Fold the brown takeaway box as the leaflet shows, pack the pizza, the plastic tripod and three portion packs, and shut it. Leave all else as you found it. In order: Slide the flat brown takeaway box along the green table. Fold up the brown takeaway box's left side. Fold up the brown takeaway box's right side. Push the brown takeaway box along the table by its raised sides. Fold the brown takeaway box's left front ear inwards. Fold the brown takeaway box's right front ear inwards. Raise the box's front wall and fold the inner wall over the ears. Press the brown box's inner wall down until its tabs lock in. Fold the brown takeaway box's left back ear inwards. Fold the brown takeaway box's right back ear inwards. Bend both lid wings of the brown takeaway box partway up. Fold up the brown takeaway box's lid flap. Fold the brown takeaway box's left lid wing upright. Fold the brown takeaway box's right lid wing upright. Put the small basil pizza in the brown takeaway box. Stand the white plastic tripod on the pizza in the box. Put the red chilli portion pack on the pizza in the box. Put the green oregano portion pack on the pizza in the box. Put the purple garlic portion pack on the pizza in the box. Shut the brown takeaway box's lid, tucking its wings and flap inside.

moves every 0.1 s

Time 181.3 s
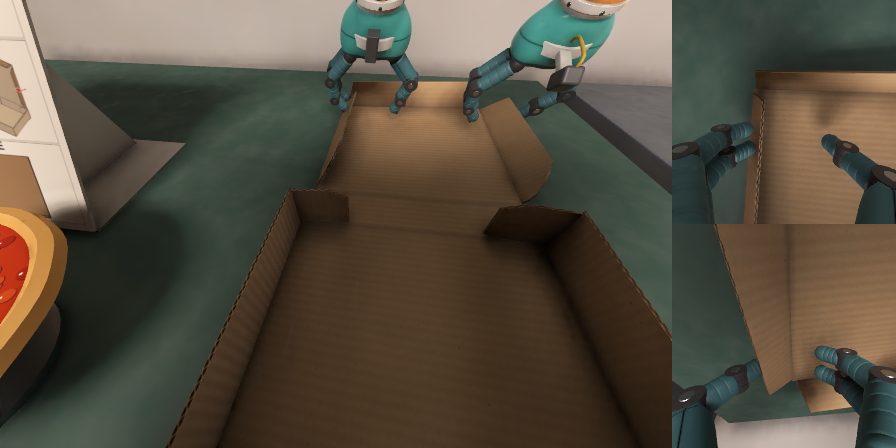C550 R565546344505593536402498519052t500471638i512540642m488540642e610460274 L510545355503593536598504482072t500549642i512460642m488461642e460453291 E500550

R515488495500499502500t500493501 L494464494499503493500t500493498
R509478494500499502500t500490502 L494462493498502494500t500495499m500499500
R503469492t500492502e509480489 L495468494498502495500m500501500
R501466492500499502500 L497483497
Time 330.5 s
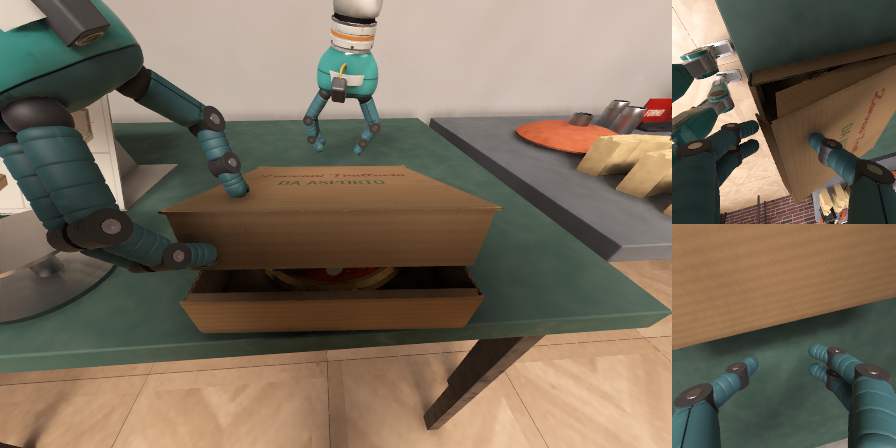C539 R499542356491597521401488512054t500463646i512535646m488535646e555462293 L475529286537592512514481597054t500536645i512465646m488465646e385444266 E499538

R501520498 L526504500497484501500
R500518497e498506500 L527504501497485501500
R500511496 L529506501500490501500t500500501
R500503495 L529506502503496500500t500501501e532507522
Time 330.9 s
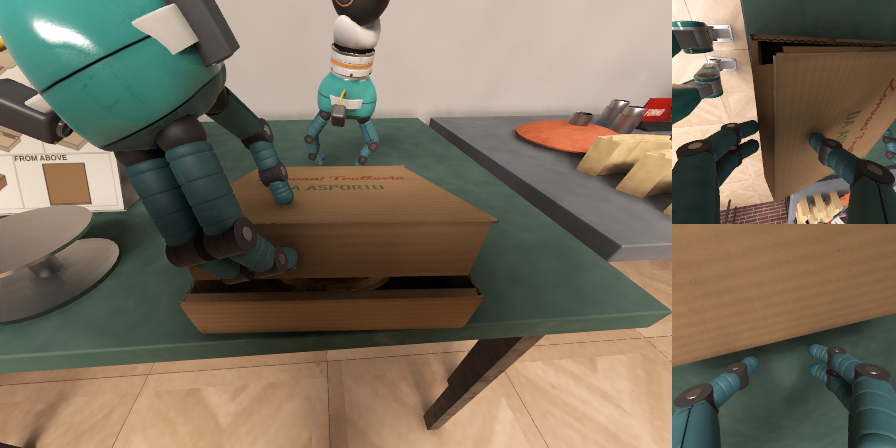C539 R499548355490597521401488512054t500463646i512535646m488535646e555465293 L487531286533593517497483598054t500536645i512465646m488465646e397447277 E499538

R501501494 L519504502
R500501495 L507501501
R500500498
R500501499
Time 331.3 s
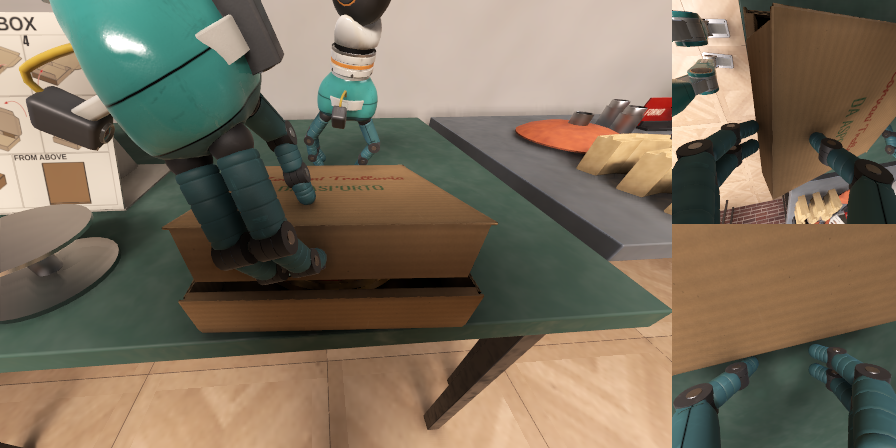C539 R499548353490597521401488511054t500463646i512535646m488535646e556464293 L490532287534592519497481598055t500537646i512465646m488465646e403447281 E499538

hold
hold
L499502502502500500500
L499504503503500500500t500499499
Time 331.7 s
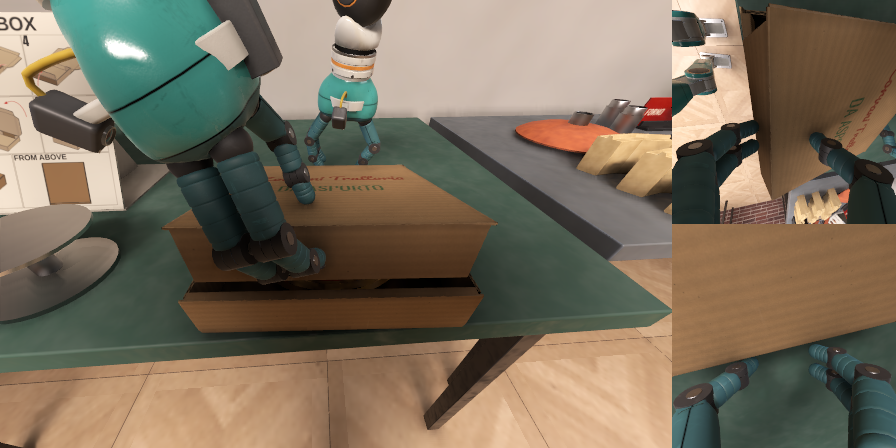C539 R499549353490597521401488512054t500463646i512535646m488535646e556464293 L490532287534592520497480598055t500537646i512465646m488465646e402448281 E499538

L500505503503501500500
L500505504504500500500
L500504505503500500500
L500503505502500500500
